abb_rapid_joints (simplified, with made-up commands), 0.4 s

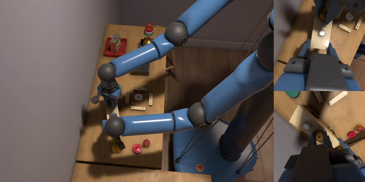R joints -31 47 38 0 -85 145, 600 95 122, 0 0 -100, -91 41 0, 27. L joints 10 20 74 32 -92 -86, 579 184 97, 12 -52 -85, -98 -22 0, 55. Torso joints 744. Base. Camera 450 776 1204, 3 -57 -82, -100 -5 0
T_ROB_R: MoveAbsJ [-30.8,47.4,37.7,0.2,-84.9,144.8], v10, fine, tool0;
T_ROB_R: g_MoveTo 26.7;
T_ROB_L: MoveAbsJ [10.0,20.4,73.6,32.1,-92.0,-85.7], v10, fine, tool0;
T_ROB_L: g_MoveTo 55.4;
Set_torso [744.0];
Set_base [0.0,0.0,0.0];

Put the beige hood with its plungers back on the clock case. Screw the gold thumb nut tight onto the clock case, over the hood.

T_ROB_R: MoveAbsJ [-30.7,47.3,37.6,0.2,-84.8,144.7], v10, fine, tool0;
T_ROB_R: g_MoveTo 37.7;
T_ROB_L: g_MoveTo 45.7;
